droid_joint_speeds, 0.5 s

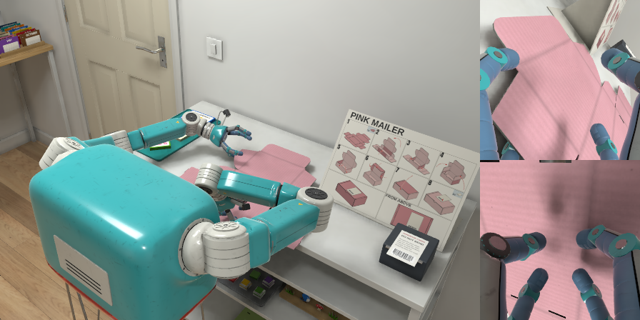R joints 76 26 -73 124 -132 104 150, 380 -35 33, 50 1 -87, -63 69 -35, 37, tips 0 -25 123, 28 0 124, 0 26 123, -25 0 123. L joints 56 35 -37 57 -54 52 -77, 651 124 73, 32 -91 -24, 8 -23 97, 93, tips 0 53 123, 52 0 123, 0 -53 123, -52 0 123. Torso joints 384. Base. Camera -483 -709 968, 66 50 -56, 61 -80 1

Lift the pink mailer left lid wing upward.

[0.02, 0.06, 0.01, -0.27, -0.10, -0.21, -0.24, 0.71, 0.000, 0.000, 0.000, -0.002, 0.000, -0.002, 0.000, -0.004, -0.001, 0.000, 0.000, 0.000, 0.00, 0.00, 0.00, 0.01, 0.00, 0.00, 0.00, 0.26, 0.000, 0.000, 0.000, 0.000, 0.000, 0.000, 0.000, 0.000, 0.000, 0.000, 0.000, 0.000, 0.000, 0.000, 0.000, 0.000]
